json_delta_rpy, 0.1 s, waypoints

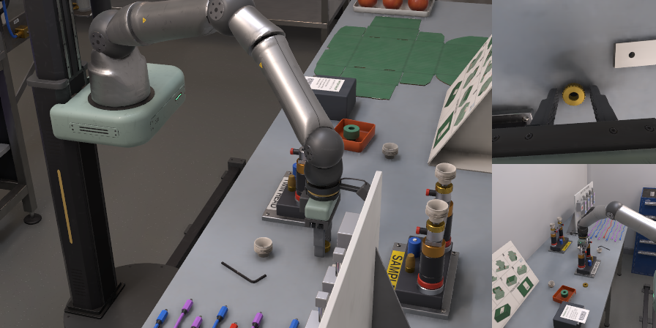R 627 -308 14, 0 0 -100, 0 -100 0, 45. Base. Camera 940 -1644 999, -29 82 -50, 95 31 -4

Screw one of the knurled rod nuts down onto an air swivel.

{"arm": {"position": {"x": -0.1, "y": 0.1, "z": 0.3}, "grip": 0.02}, "base": {"forward": 0.0, "left": -0.2, "turn_left": 0.0}}
